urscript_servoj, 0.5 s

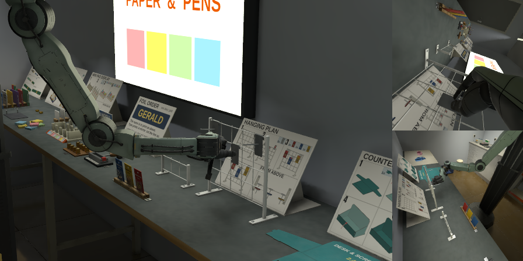R joints 40 23 67 76 -77 -164, 706 -220 215, 95 -2 -32, 3 100 4, 0, tips 20 45 149, 22 68 151, 8 53 82, -13 49 73. Torso joints 786. Base. Camera -641 -1647 796, 62 74 -25, 77 -64 1
servoj([0.6904, 0.3967, 1.1721, 1.3322, -1.3425, -2.8567])
rq_move(255)
set_thumb([0.020, 0.045, 0.149])
set_index([0.022, 0.068, 0.151])
set_middle([0.008, 0.053, 0.082])
set_ring([-0.013, 0.049, 0.073])
set_torso([0.786])
set_base([0.000, 0.000, 0.0000])

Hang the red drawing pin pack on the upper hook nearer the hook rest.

servoj([0.7350, 0.3038, 1.3543, 1.3065, -1.4124, -2.7657])
rq_move(205)
set_thumb([0.020, 0.026, 0.149])
set_index([0.019, 0.086, 0.150])
set_middle([0.008, 0.052, 0.089])
set_ring([-0.013, 0.048, 0.079])
